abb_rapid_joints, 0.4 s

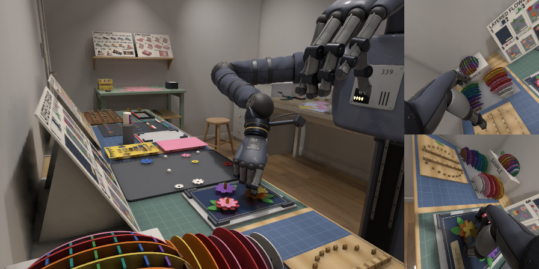R joints 83 39 -101 117 51 -51 48, 476 -40 29, 0 0 -100, 73 69 -1, 19, tips 17 23 107, 17 69 108, 7 44 66, -10 41 59, -21 41 54. L joints 77 33 -35 103 51 -115 40, 563 206 315, 0 0 -100, -100 0 0, 96, tips 15 12 123, 21 -106 124, 4 -106 125, -13 -107 122, -28 -104 102. Torso joints 646. Base. Camera 896 445 345, -46 -85 -26, -88 48 2
T_ROB_R: MoveAbsJ [82.9,38.8,-100.9,116.7,50.9,-51.2,48.1], vmax, fine, tool0;
T_ROB_R: g_MoveTo 18.5;
T_ROB_R: Set_thumb [17.1,22.7,107.0];
T_ROB_R: Set_index [17.4,69.0,107.8];
T_ROB_R: Set_middle [6.6,43.5,66.4];
T_ROB_R: Set_ring [-9.8,41.2,59.2];
T_ROB_R: Set_little [-21.5,41.1,53.5];
T_ROB_L: MoveAbsJ [76.7,32.8,-34.6,103.0,51.3,-115.3,40.4], vmax, fine, tool0;
T_ROB_L: g_MoveTo 96.0;
T_ROB_L: Set_thumb [15.0,12.0,123.1];
T_ROB_L: Set_index [21.1,-105.7,124.2];
T_ROB_L: Set_middle [4.0,-106.2,125.3];
T_ROB_L: Set_ring [-12.6,-106.9,121.5];
T_ROB_L: Set_little [-28.2,-104.4,102.2];
Set_torso [645.5];
Set_base [0.0,0.0,0.0];

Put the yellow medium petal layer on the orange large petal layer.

T_ROB_R: MoveAbsJ [82.0,38.8,-101.1,116.2,50.0,-50.7,48.2], vmax, fine, tool0;
T_ROB_R: g_MoveTo 3.7;
T_ROB_R: Set_thumb [17.2,25.0,105.6];
T_ROB_R: Set_index [18.0,64.8,106.5];
T_ROB_R: Set_middle [6.6,43.5,66.8];
T_ROB_R: Set_ring [-9.9,41.4,59.1];
T_ROB_R: Set_little [-21.2,40.8,53.8];
